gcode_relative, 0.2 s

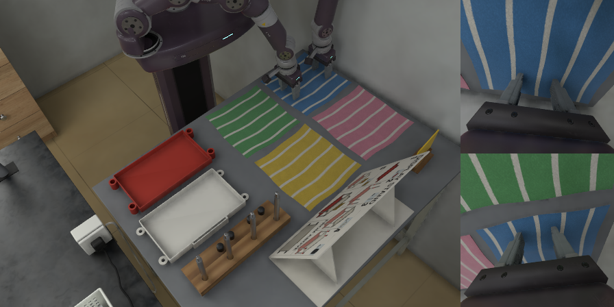R 265 253 22, -2 15 -99, -99 -11 0, 56. L 244 424 15, -2 13 -99, -99 -12 0, 56. Base. Camera 1123 -462 1122, -54 27 -80, 54 84 -8

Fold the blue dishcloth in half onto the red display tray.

T1 G91 G1 X-0.4 Y-0.2 Z-2.4
T2 G91 G1 X-0.5 Y0.3 Z-2.4
